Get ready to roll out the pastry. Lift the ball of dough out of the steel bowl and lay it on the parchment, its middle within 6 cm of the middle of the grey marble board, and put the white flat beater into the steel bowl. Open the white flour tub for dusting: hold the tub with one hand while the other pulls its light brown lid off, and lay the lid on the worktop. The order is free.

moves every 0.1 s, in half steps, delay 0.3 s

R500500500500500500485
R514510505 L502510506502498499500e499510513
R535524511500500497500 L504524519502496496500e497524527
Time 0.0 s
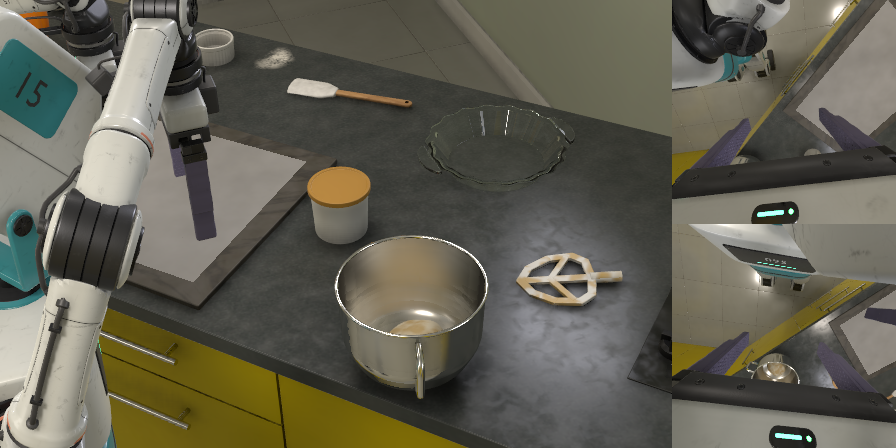C539 R449715525500600500470500595128e437671455 L412732580500600500470500595128e342687598

R559542519501500494500 L509542536502494493500
R577554523502500493500 L511558549505492489500
R586560526502500493500e535522517 L512568553506490488500
R589560527503500490500 L511570556506490488500
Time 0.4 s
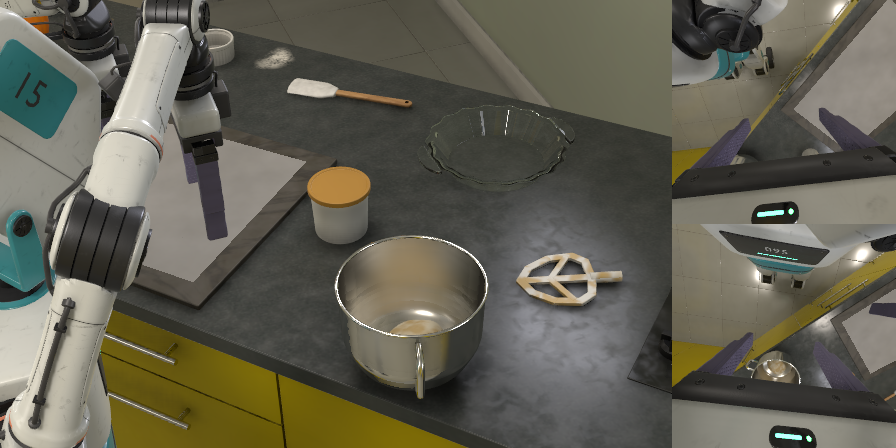C539 R458722528503600501470500595113e441673456 L413739586504600502467500594128e342691603

R587560528503500490500 L511570556506490488500e482566536
R587560528504500492500 L511570556508490487500e480568530
R589562527503500490500 L511570556508490487500e477568522
R589560527503500490500 L511568556506490488500e471554508
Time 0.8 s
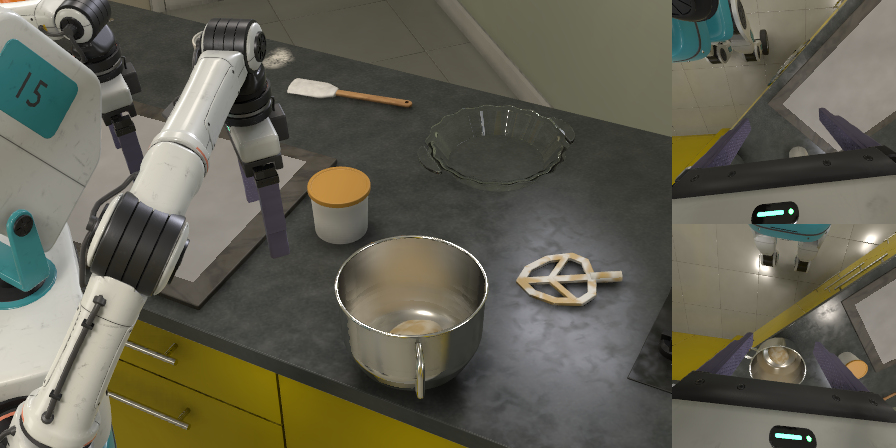C539 R475733533507600502470500595113e449678461 L415753596512599505460500592128e338705612

R587560528501500492500 L511568559506490488500e469542498
R587560528502500493500 L511568559508488487500e465526486
R586560526502500493500 L511568556509488489500e469506481
R585560525e540568538 L507564554507490490500
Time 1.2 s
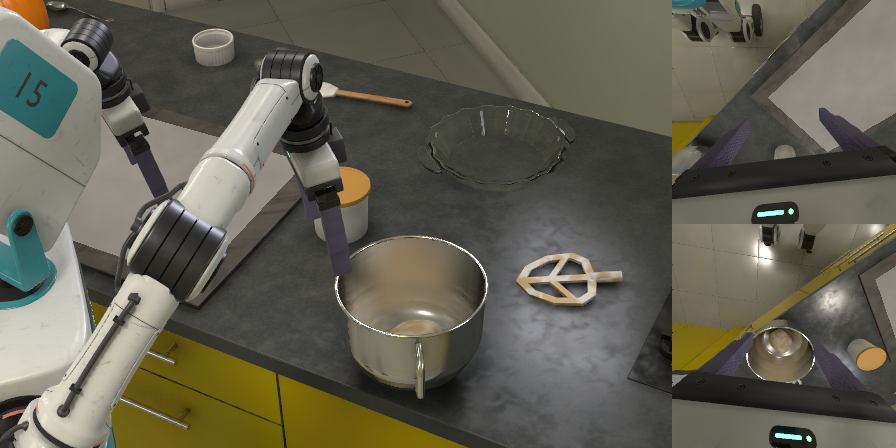C539 R494747539513599503470501595113e457687468 L418768609521597511454500589128e332718615

R573550521502500496500e534568537 L506552545506492491500
R552536517e521556529 L504534532504494492500
R527518510e512532516 L500516517
R510504503 L500504507
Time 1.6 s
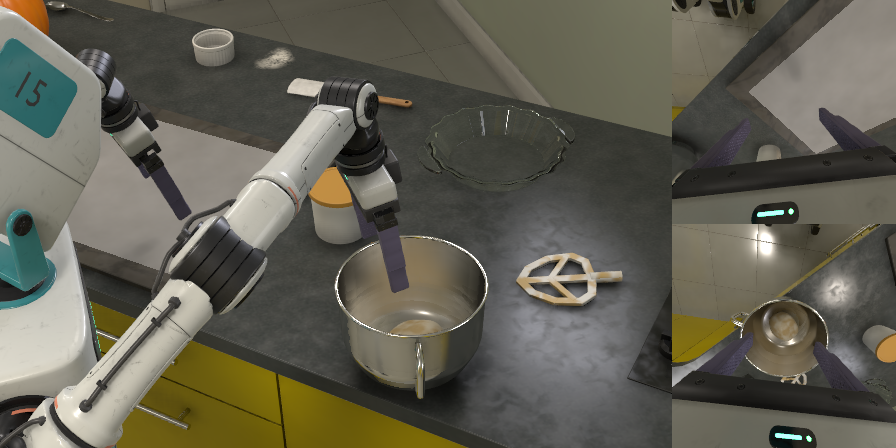C539 R512760544515599504470500595113e464701476 L421782620527595517448500585128e327719611

R503500500 L500502503
hold
R500500500500500500497
R501512502500500500497 L510494500498494501500
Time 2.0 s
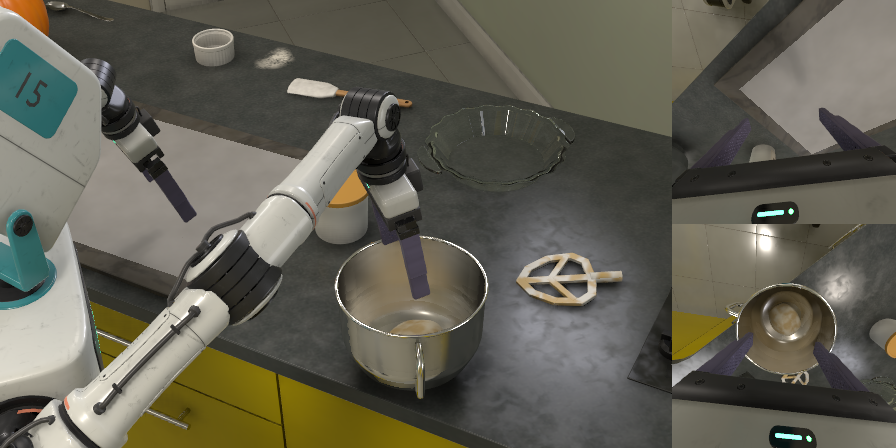C539 R515762546516599505470500595113e466705479 L421784622529594518446500584128e326719611

R505532504500500503497 L527488500497486502500
R511558505498500504500 L547482503494478505500
R513580508498500504500 L564476503490472507500
R510580507498500504500 L563476501492472506500
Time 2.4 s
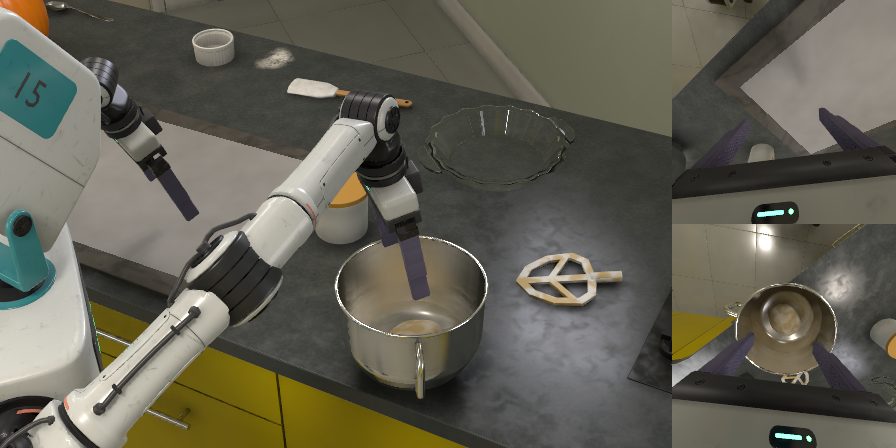C539 R516765546515599505470500595110e467707479 L423783622527594518442501582128e330720614

R506564505500500503500 L547484503492476503500
R504550502500500503500 L535486504492480503500
R503546500 L534486500495482504500e605588518
R504550502500500503500 L539486499495482504500e578520508
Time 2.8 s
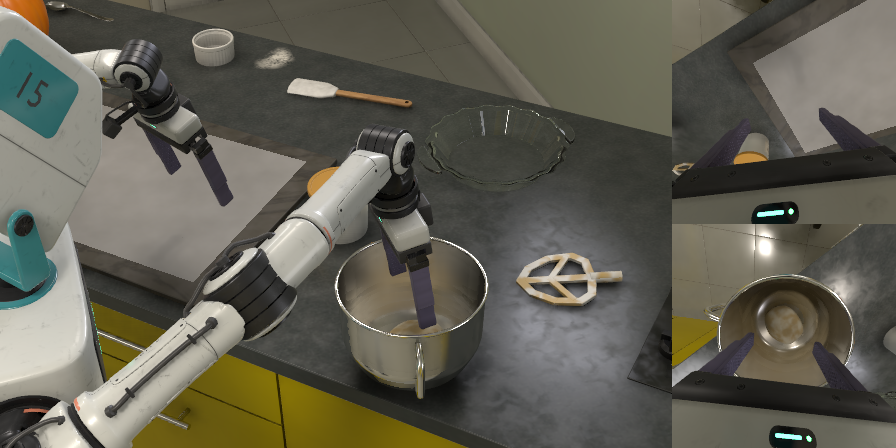C539 R518781547512599504470500595110e470715481 L436778622520597516427503569128e353738629

R504550499 L540482501495482504500e558482505
R503550500500500503500 L539482499495482504500e548472505
R503552500e500520507 L541484502494480505500e546468501
R501558502e510534500 L552480504491476504500e558464498
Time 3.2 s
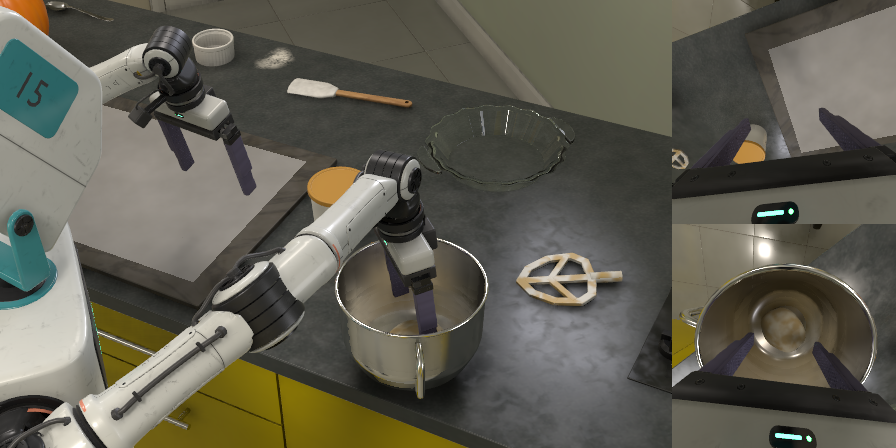C539 R519792547510599503470500595110e471721482 L444775622515598514418504557128e372748631

R501556502500500500489 L560476501491472504500
R502542499 L550478501495476504500e553466491
R502518499500500500500 L533486501497484502500e530468493
R498506501 L513492501
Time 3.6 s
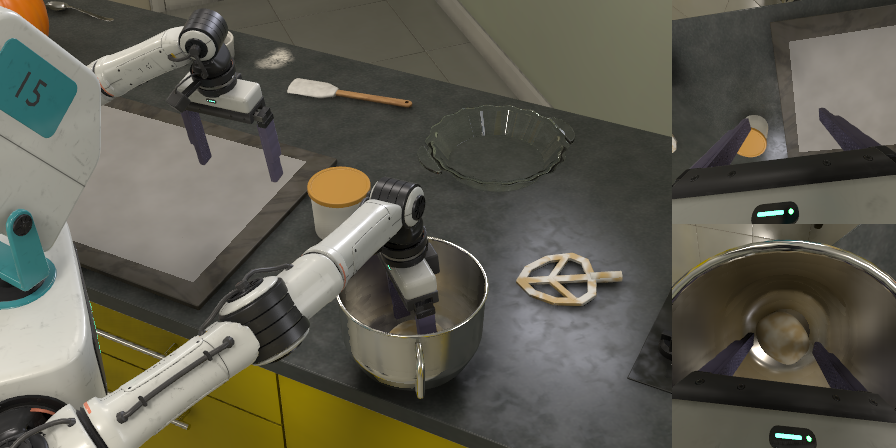C539 R519804548509600503470500595110e473729483 L455770623508599510409504541128e385741631

hold
R501502502
hold
hold
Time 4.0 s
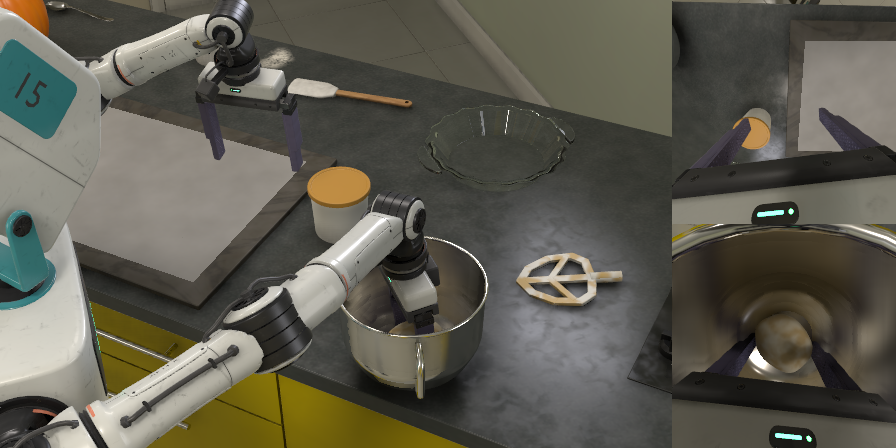C539 R519806547509600502470501595099e473730483 L459768623506599509406503535128e389736630

hold
R500504500500500500490
R500506500500500500490
R500510500501500502490
R500512500
R500514503501500502490
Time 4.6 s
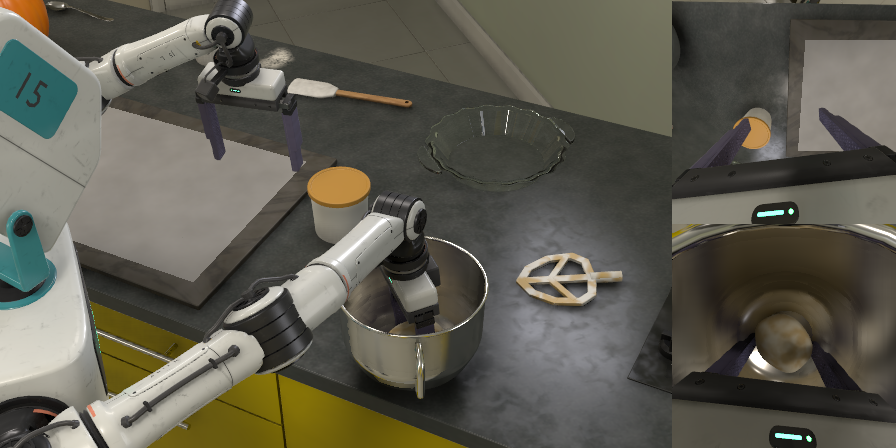C539 R519806547509600502470501595099e473730483 L459768623507599509406503535128e389736630

R500512503500500500490
R500494503502500499490
R500472503503498500490e506490488
R501434502504500499494e505470486
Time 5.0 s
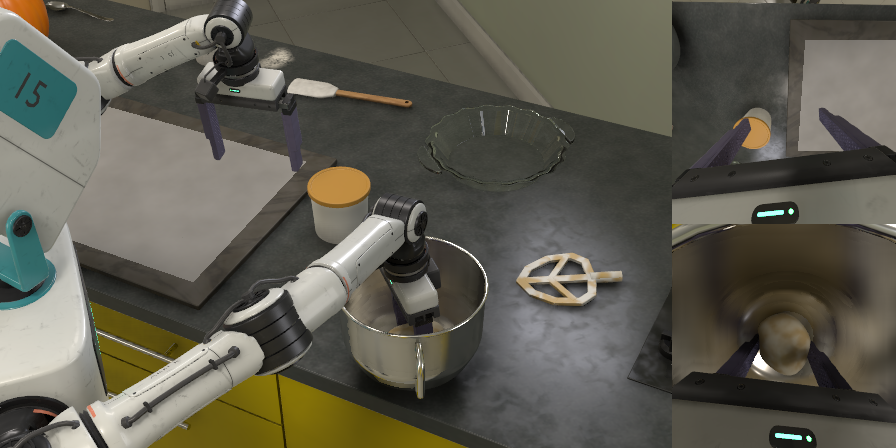C539 R519808547509600502470501595081e473731484 L459768623507599509406503535128e389737630

R501400502506500498500 L500500500
R498382507514500502500
R492384513521500509495
R492386516529500513500
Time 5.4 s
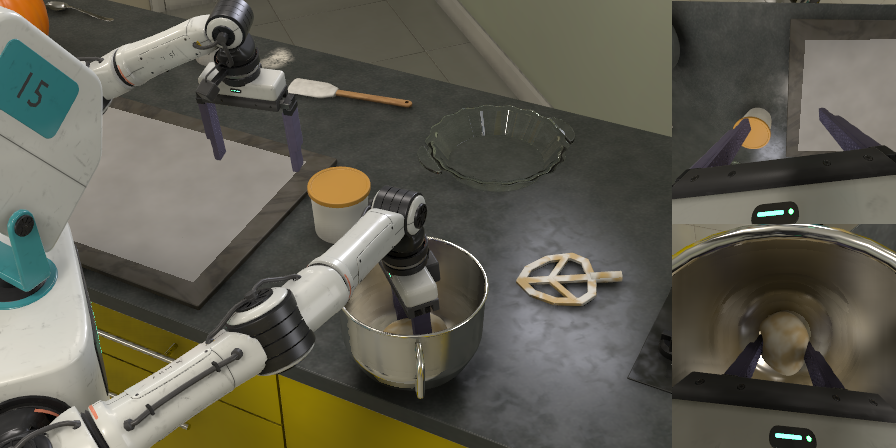C539 R519799548509599504470499595069e473725481 L459768623507599509406503535128e389737630

R487392519533498515500
R480408527535500514500 L504496499498496501500
R472428536535502514496 L510492500498494501500
R464458546535504511500 L517488500497490502500e518482494
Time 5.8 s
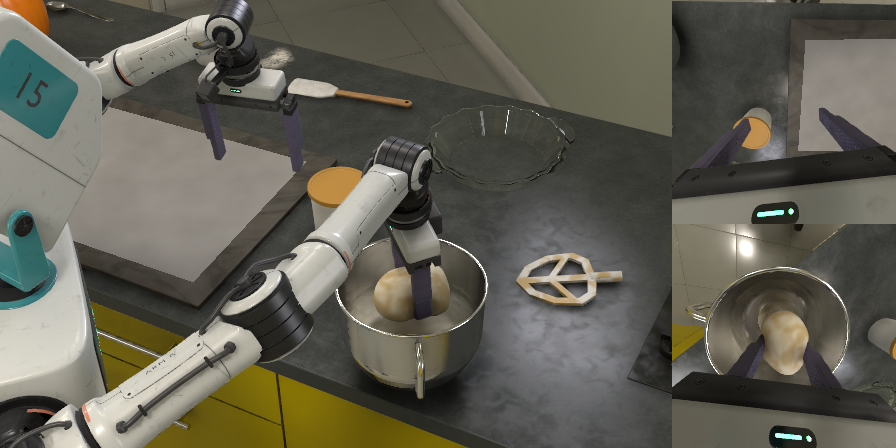C539 R518774551503598522470480593065e475715473 L459768623507599509406503535128e389737630

R459480555538508507500 L524484500494484502500e526472491
R452490560536508506500e517500445 L529480499494482502500e529472489
R450492561536508506496e514504455 L529480496495484504500e533474484
R450492561539508506500e513512463 L525484494495484504500e529476489
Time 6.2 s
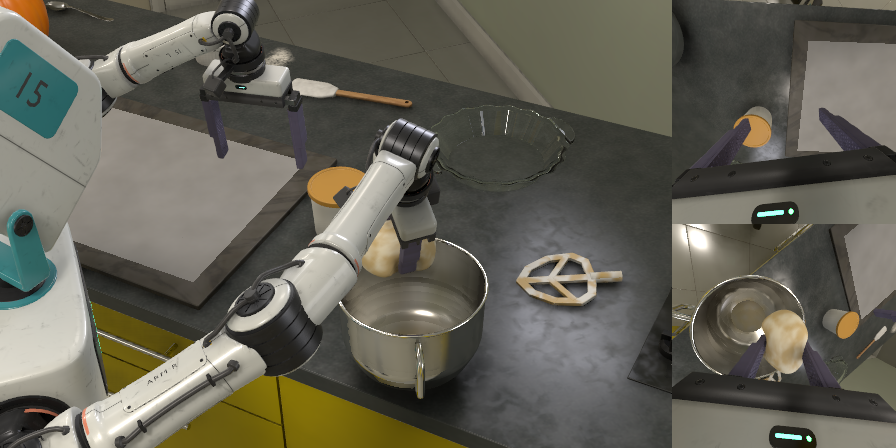C539 R511761560495588547475454585062e479713461 L462766623505600507404503529128e393733629

R452494560539508506500 L522486489496486501500e526480488
R454492559536508506500 L518488484496488501500e520484490
R452492560536508506496 L514490482498490501500e516486491
R454490559538508504500 L510494480498492501500e510490493
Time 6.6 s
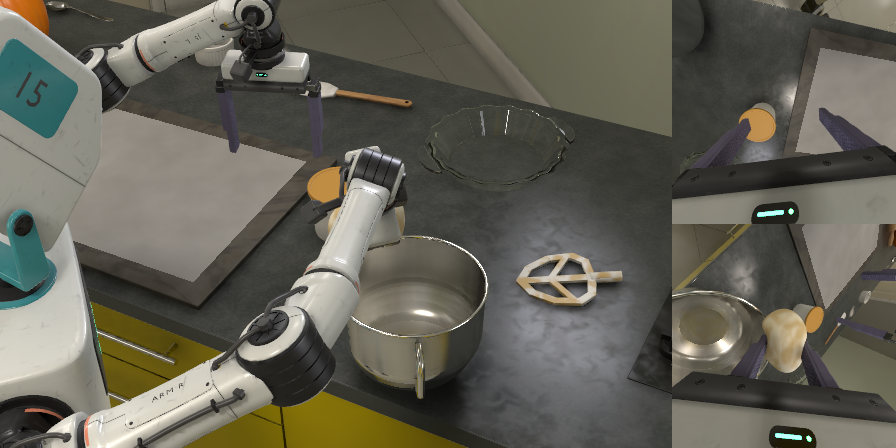C539 R499759575496569572483428568059e481715453 L468762622501600502401501515128e400728626

R452490557538508504500 L507498475498494501500e508488494
R452488557539508506500 L503500470e502486496
R448486558539506506495 L501502467e496486498
R449486555536506506500 L498504464e492484499
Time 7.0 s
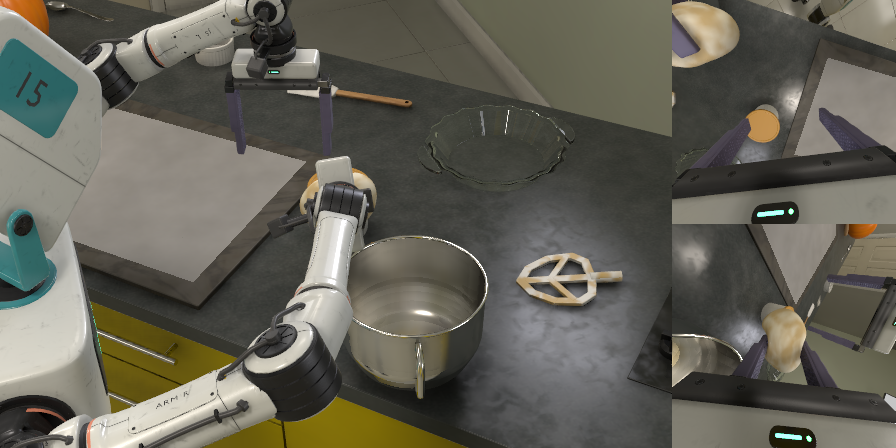C539 R490758586499550587489414549056e482715454 L471761618500600501400500509128e403725624

R453486554536508506500 L497504465e493484498
R459486552538510504500e464502576 L496504471e494486499
R462486550538510504496e492542558 L498504474e496490498
R470488537530508503500e507554537 L500502480497500500500e497492500
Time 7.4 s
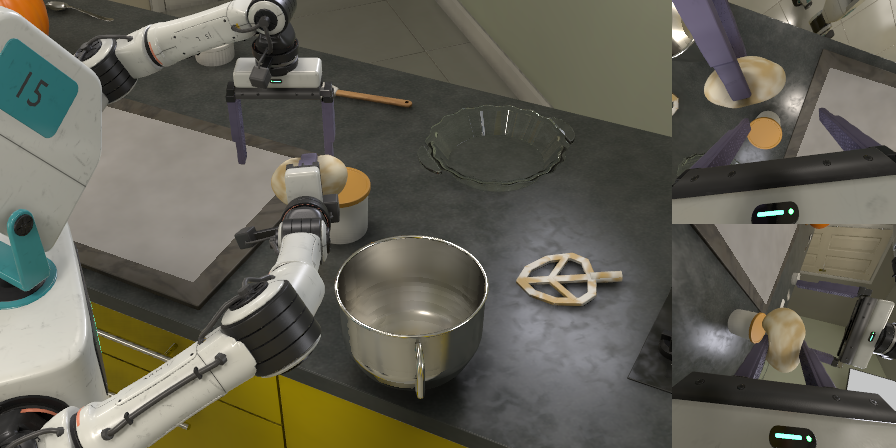C539 R479757598501524597496403524053e471705469 L471762610500600501400500508128e402722623

R477490527518504501500e513550521 L501500487e499492498
R489492513510500500500 Le499494498
hold
hold
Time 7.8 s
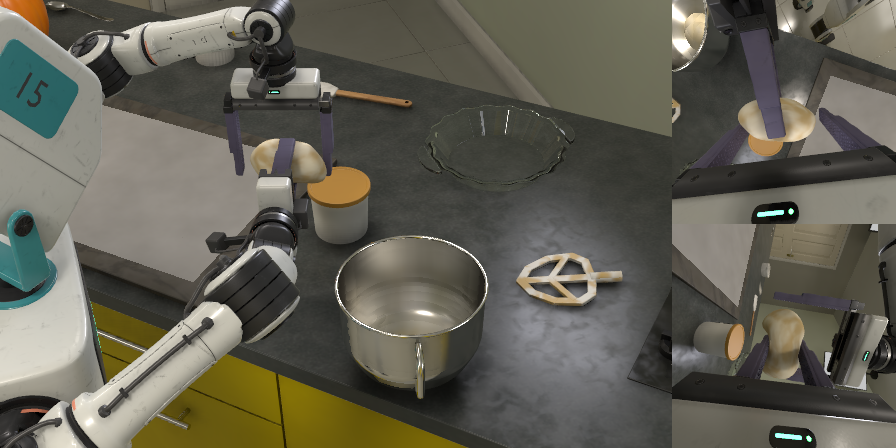C539 R471755607508501600500400501050e471714477 L470762606500600500400500508128e401719623

hold
R500498500500500500496 L497500500500500500466
hold
L500500500
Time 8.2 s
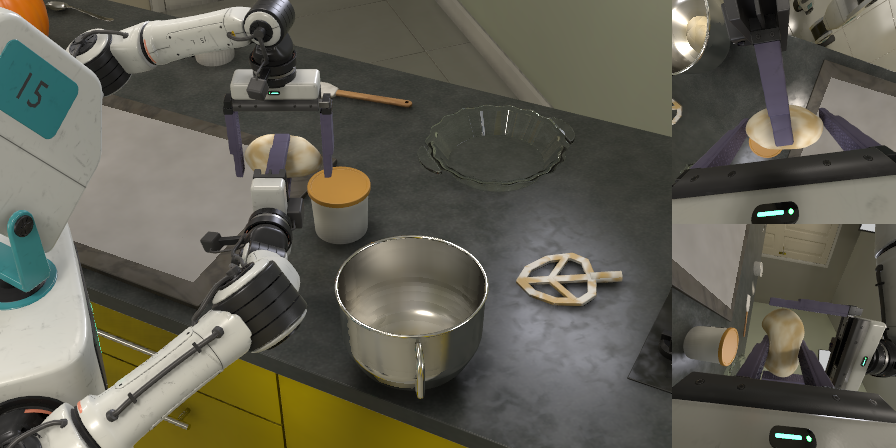C539 R470754608507499600500400499050e472715478 L470762605500600500400500508128e401719623

hold
hold
hold
R500500500500500500540 L500500500500500500493
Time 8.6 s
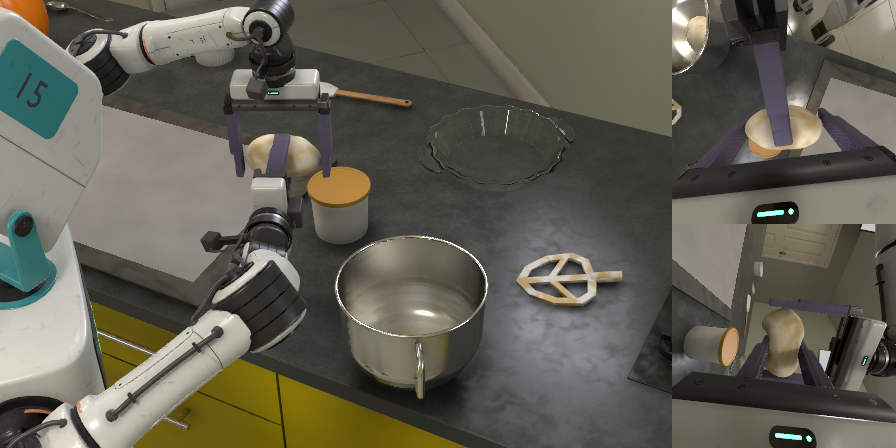C539 R471754608507499600500400499047e472715477 L470762605500600500400500508104e401719623

R500500500500500500540
R500500500503500500540
R499500498503500500540
R499500498500500500540
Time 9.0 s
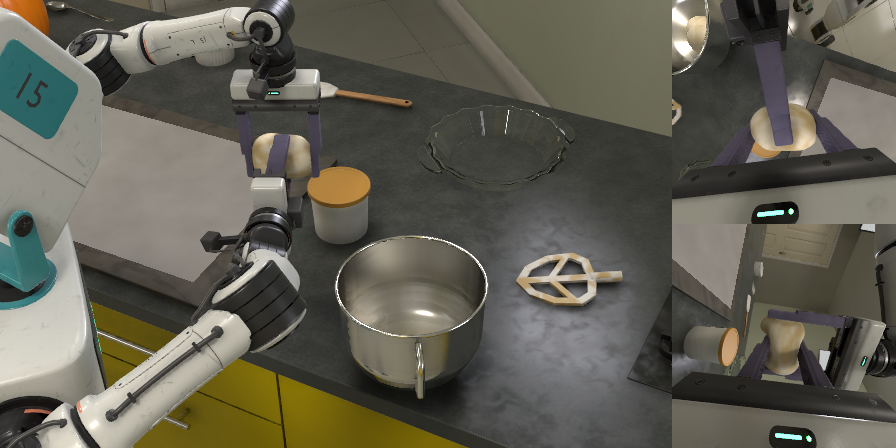C539 R471754608507499600500400499047e472715478 L470762605500600500400500508090e401719623

R500500500500500500525
R498500501500500500500
hold
hold
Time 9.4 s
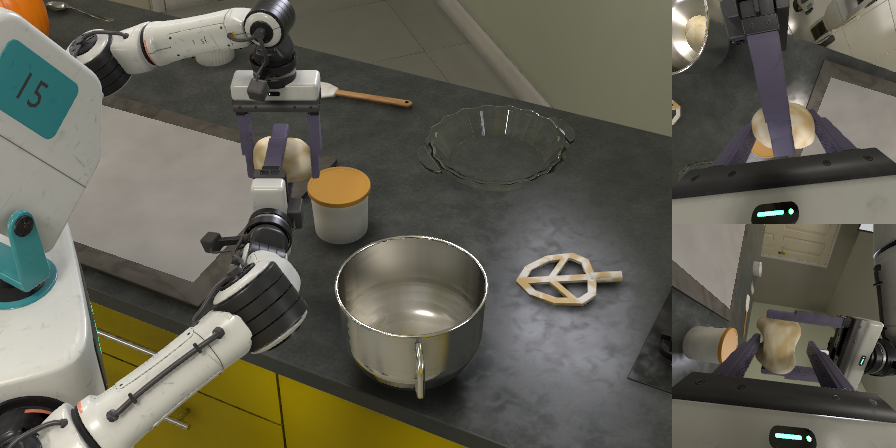C539 R471754608507498600500400498087e472716477 L470763605500600500400500508090e401719623

hold
R499500496 L498498504
R497498472e517502473 L494498526
R497496448e526498451 L489502553500498500496
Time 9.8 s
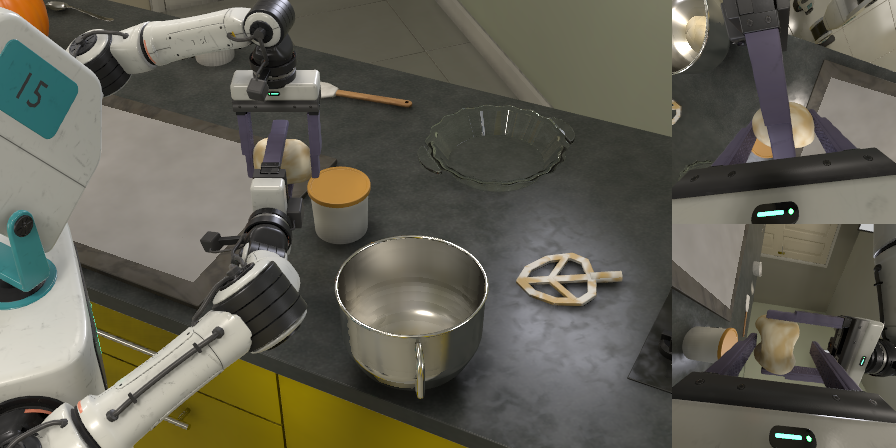C539 R470754609507498600500400498099e472716478 L470763605500600500400500508089e401719623

R496496444e520488453 L471510568503496500500
R495496452500500500529e513486461 L449518577506494501500
R498498470500500503500 L430524574506490501500
R499502486501502509500 L418530565506486501496
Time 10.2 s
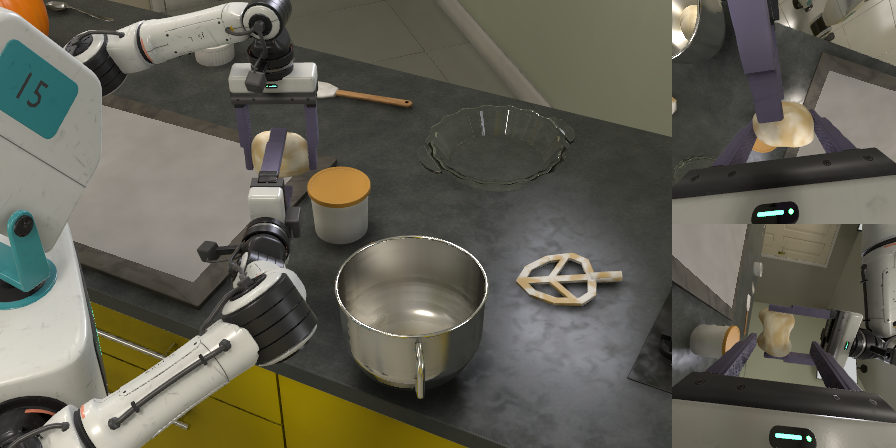C539 R470754600508498600500400498099e476714470 L467764615500600500400500507089e397721625

R504504499501504519500 L413530561506486501500
R506506505503506528500 L412530559507486502500
R509508509504508532500 L412530559507486502500
R510510510503510535500 L413532561507486502496
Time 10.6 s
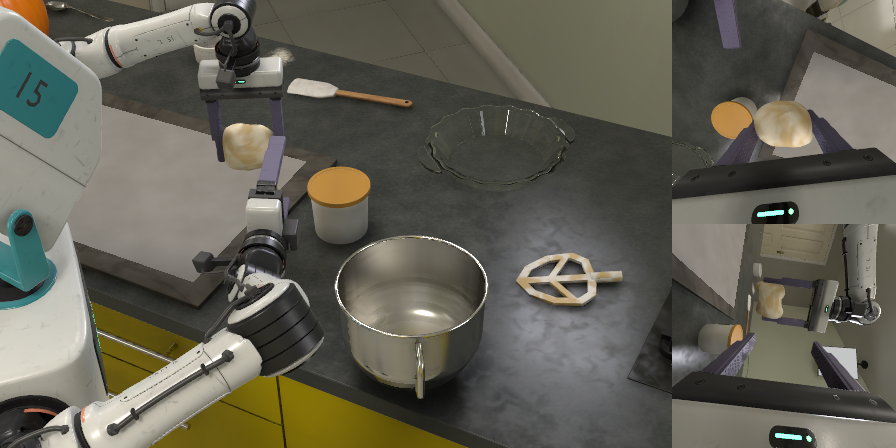C539 R470754596509498600507400498127e477715466 L450770630500600504400500498083e380728630

R511508512503510535500 L413532561507486502500
R510510510504510536500 L413530561507486502500
R510510510504508536500 L413530561507486500500
R510510510503508535500 L412532559507486500496
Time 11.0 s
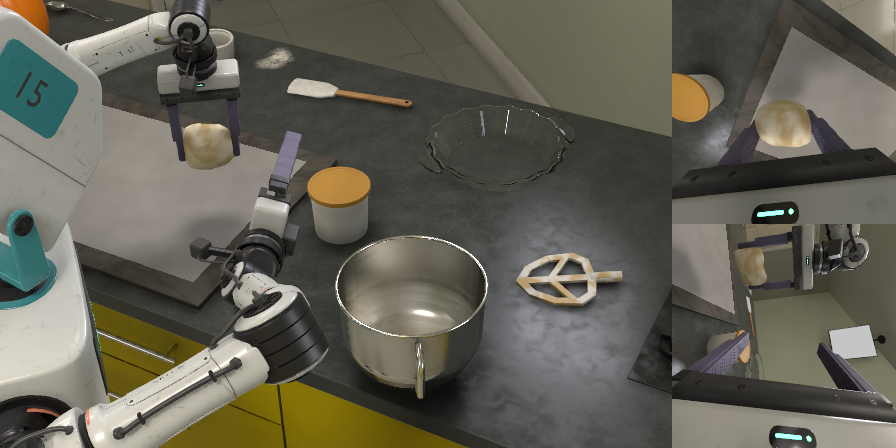C539 R472756598517499599532405494128e478719468 L431778644498600509401499487080e362737631

R510508510505510534500 L412532559507486502500
R510510510504510536500 L415532560507486502500e446534477
R511510512504508536500 L420540556506488501500
R510510510503508535500 L431554551504492502496
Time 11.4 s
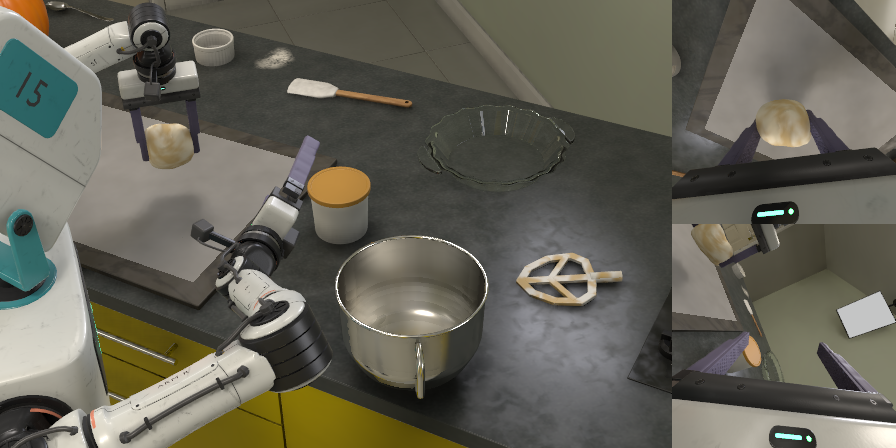C539 R474758600523502597556418488128e479724470 L412785657497599514403500476077e347744627

R508512511503510535500 L448566541504494502500
R508512511504510536500 L464570529503498500500
R510510510504510536500 L481562514e482510489
R510510510503510535500 L494548505e494512495
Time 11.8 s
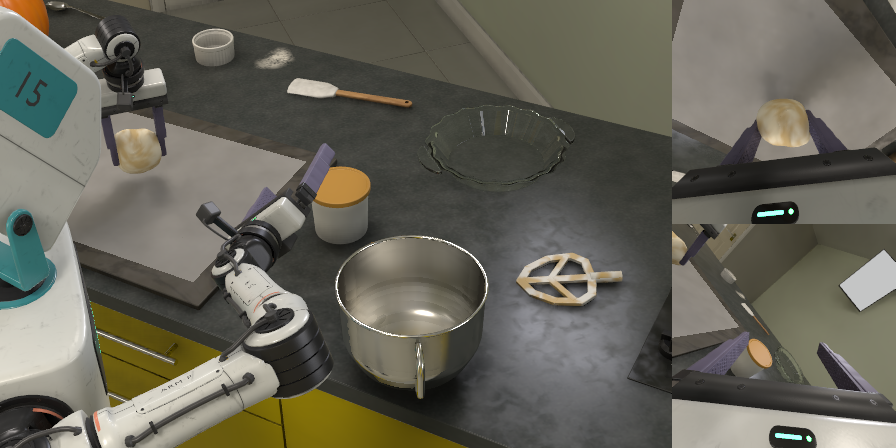C539 R477760603529506596575437482128e479729472 L397797668495599516405500470074e337750622

R510510510503508535500 L502526499e499506498
R508514511504508536500 L499514498500500500535
R509514513504510536500 L500506500
R507512512503510535500 L500502500
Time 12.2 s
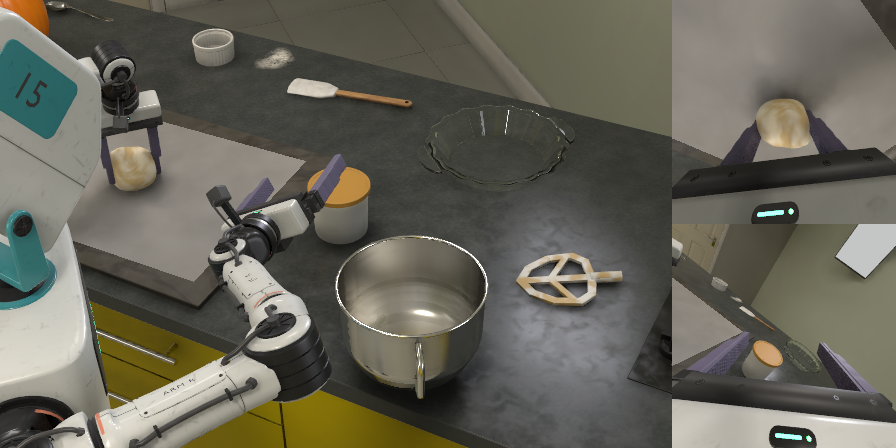C539 R479762605533512594588460474128e479732474 L395807670495598517405501470074e334752620

R508510511503508535500 L499498498
R508510511504508532500 L499496498
R506510508503506525500 L500496497
R502506506503504518500 L502494499
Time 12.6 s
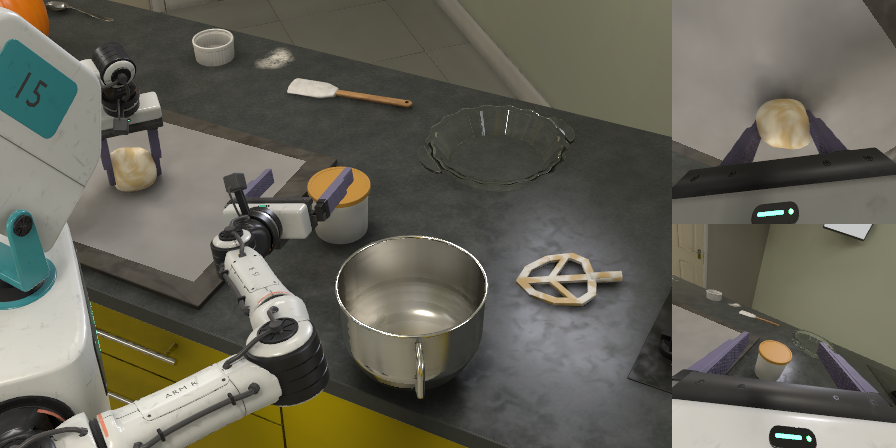C539 R481765608535520592594489466128e478736476 L395807670495598517405501470074e334752620

hold
hold
hold
hold
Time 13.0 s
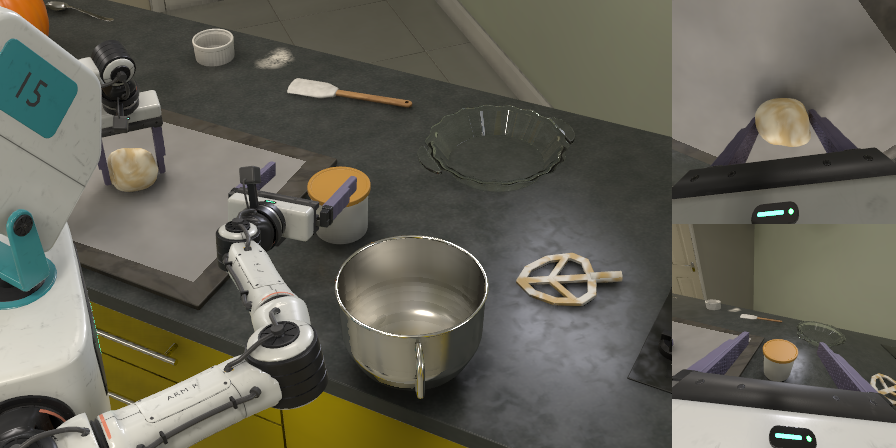C539 R481767609535522591593500464128e478738477 L395806670495598517405500470110e334751620

hold
L501472494
L503442490500498500518
L514424485497496500500
R500500500498500501500 L527420483495492496500
L550432481492482489500
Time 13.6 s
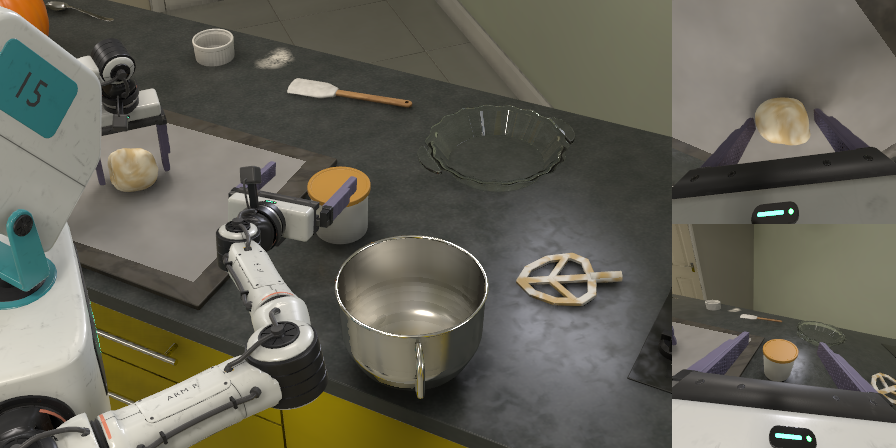C539 R481767609535522591593500464128e478738477 L395800669495598517405501469109e335751621

R500500500 L570448476488472484500
L579456472485468483500
L582458470485468483500
L584456469487470482500
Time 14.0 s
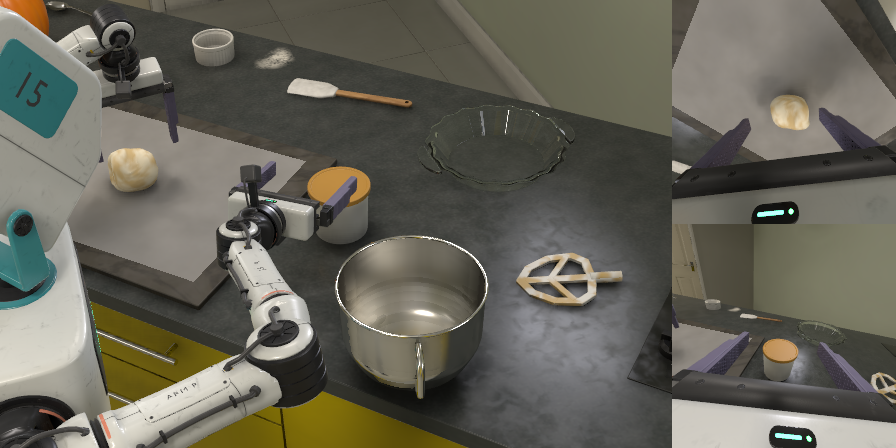C539 R481767609535523591593500464128e478737477 L403786665500599512408505460127e343746625

L582456467486470481500
L582456467486470481500
L585456467486468481500
L584456466487468482500
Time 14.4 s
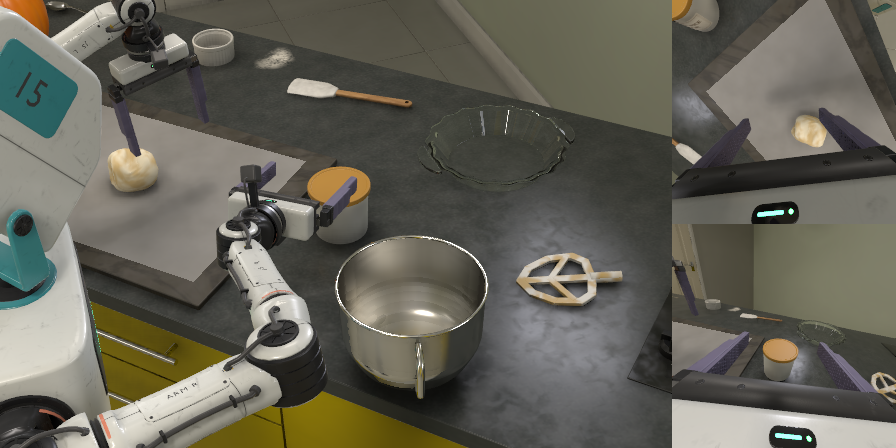C539 R481767609535523591593500464128e478737477 L421776658511599503422510439127e353741629

L584456466487470482500
L584456466487470479500e531476502
L584456469487468479500
L584454469486468481500
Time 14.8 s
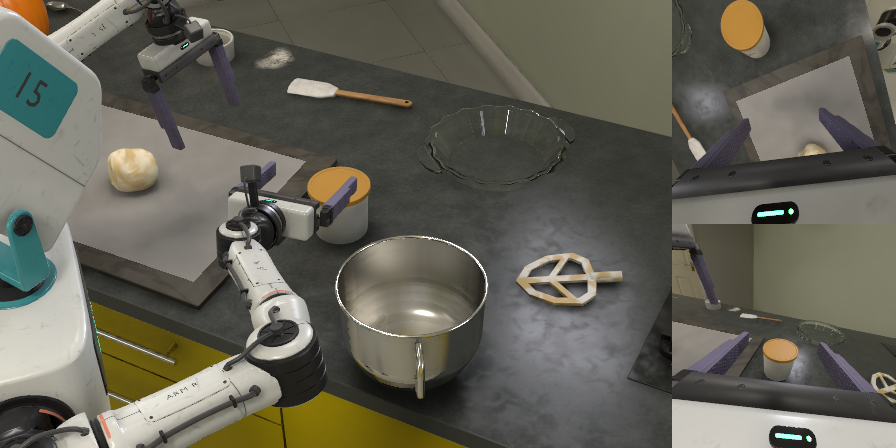C539 R481767609535523591593500464128e478737477 L439767651524597496440512421127e362736630

L584456469486470481500
L584454469486470481500
L584452469487470482500
L584454469487470482500
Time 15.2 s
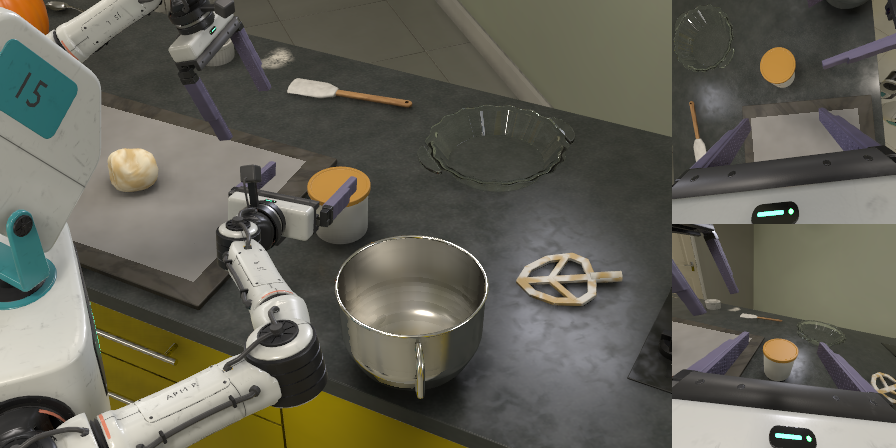C539 R481767609535523591593500464128e478737477 L458757644539592494463510408127e369731631

L579456472489470481500
L561466478491476484500
L541478485493486490500
L520488493496492495500e503492498
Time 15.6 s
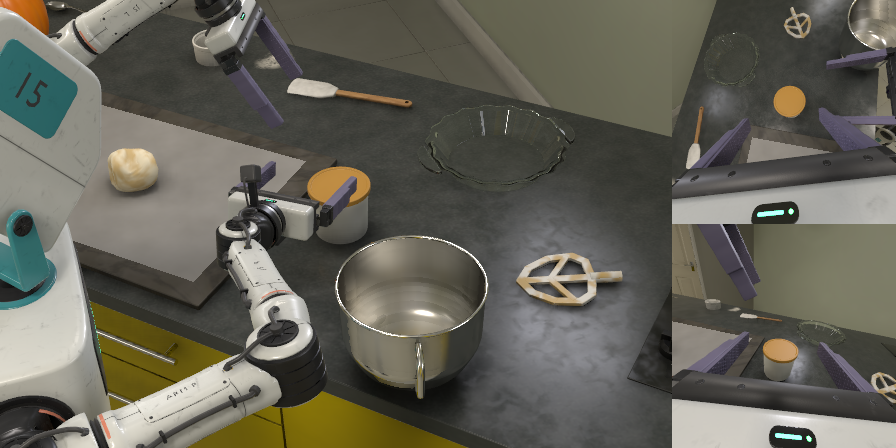C539 R481767609535523591593500464128e478737477 L476747637551586496486504401127e378726630

L506496498e494496499
Le494498499
hold
hold
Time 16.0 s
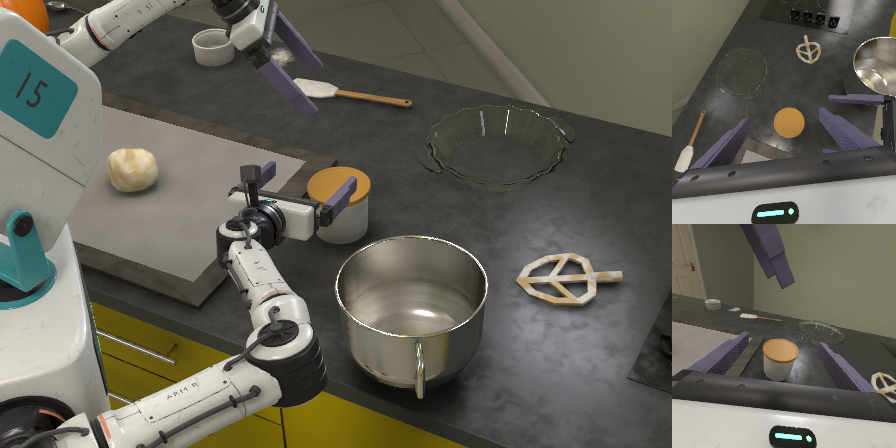C539 R481767609535523591593500464128e478737477 L484742634557582498496500400127e380724629

L500500500
R500506500 L500506500
R500520500e498516501 L500520500e498522501
R500534500e498532501 L500534500e498538501
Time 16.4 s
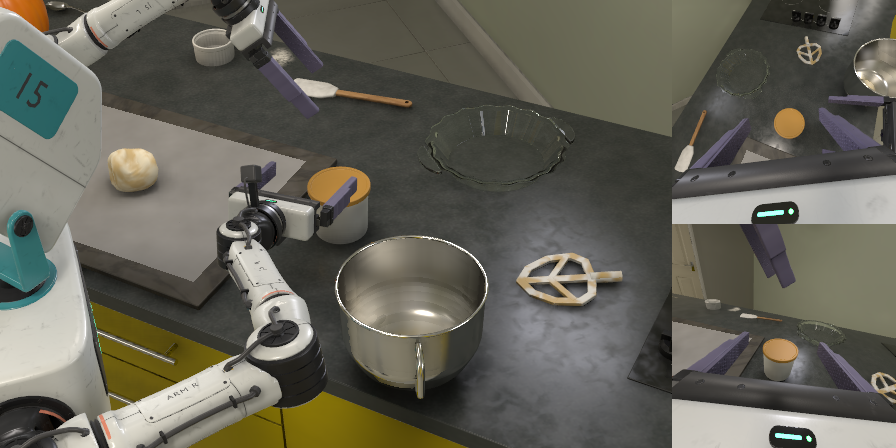C539 R481767609535523591593500464128e478737477 L484742634557582498496500400127e380724629

R500546500e498544501 L501546502e496544501
R500546500e498546501 L500548500e496542501
R500546500e498546501 L500544500e496544501
R500542500e498542501 L500540500e498542501
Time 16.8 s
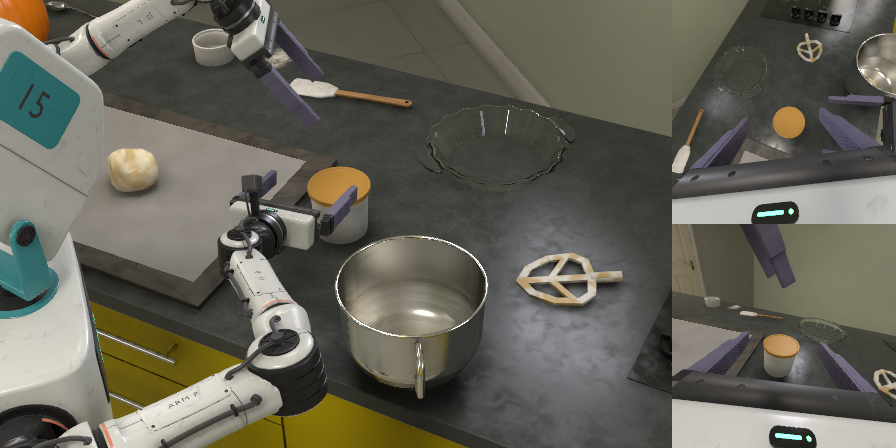C539 R481774609535523591593500464128e478744477 L484749634557582498496500400127e380731630

R500538500e498536501 L500538500e498538501
R500530500e498530501 L500532500e499532498
R500534500e498536501 L500534500e499536498
R500542500e500544500 L500540500e500544500
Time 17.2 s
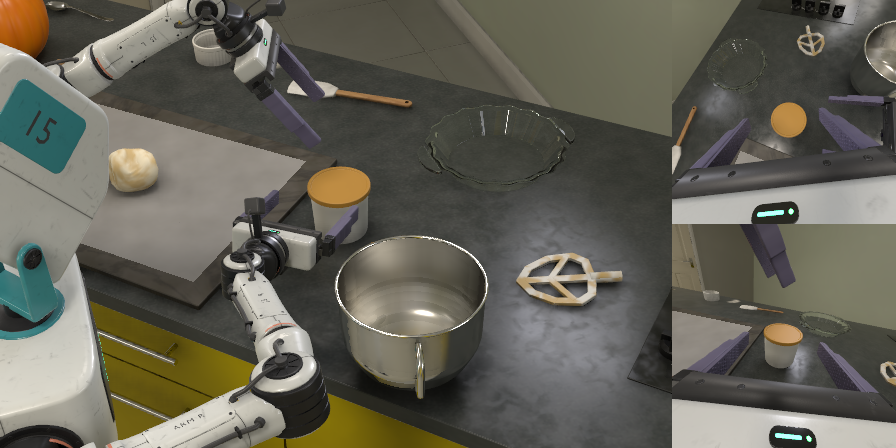C539 R481783609535523591593500464128e478753477 L484759634557582498496500400127e379740630

R500542500e500542500 L500540500e500542500
R500540500e500540500 L500542500e497540500
R500538500e500540500 L500540500e500542500
R500538500e500538500 L500538500e500540500
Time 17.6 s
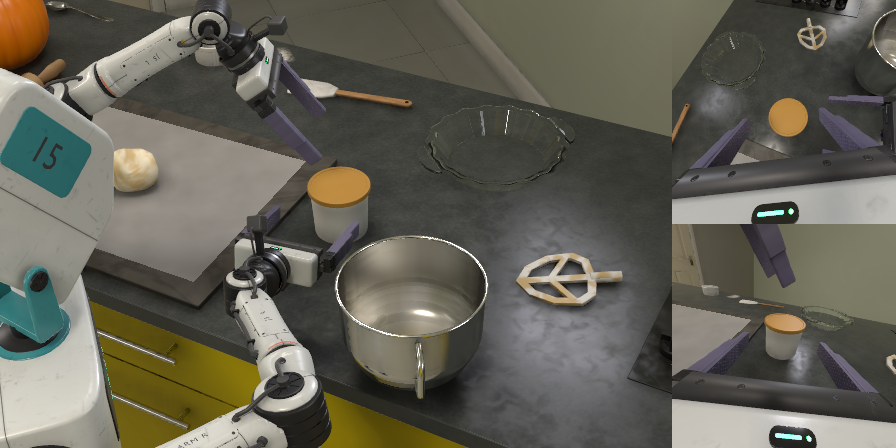C539 R481793609535523591593500464128e478761477 L483768634557582498496500400127e379748630

R500532500e500532500 L500532500e502536499
R500520500e500522500 L502518499e503526498
Re500512500
L500500500
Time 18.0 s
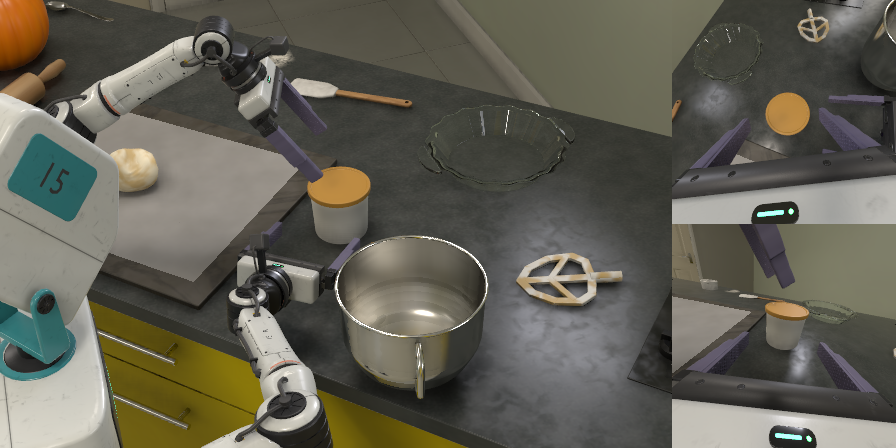C539 R481800609535523591593500464128e478769477 L483775634557582498496500400127e379757629

hold
hold
hold
R510502517504494499500 L508520497
